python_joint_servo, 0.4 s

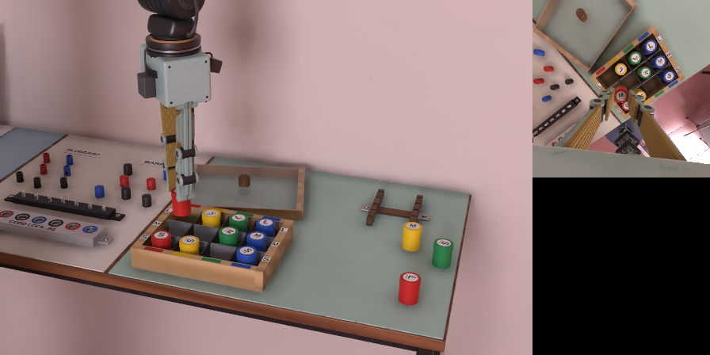R joints -52 35 133 -4 11 21, 376 428 131, 2 0 -100, 57 -82 1, 34. Torso joints 166. Base. Camera 677 -787 740, -11 89 -43, 99 13 2
arm.servo_j([-0.900, 0.608, 2.328, -0.078, 0.199, 0.366])
arm.gripper.move(0.034)
torso.move(0.166)
base.move(0.000, 0.000, 0.000)

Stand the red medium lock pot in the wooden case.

arm.servo_j([-0.913, 0.628, 2.339, -0.004, 0.178, 0.306])
arm.gripper.move(0.031)
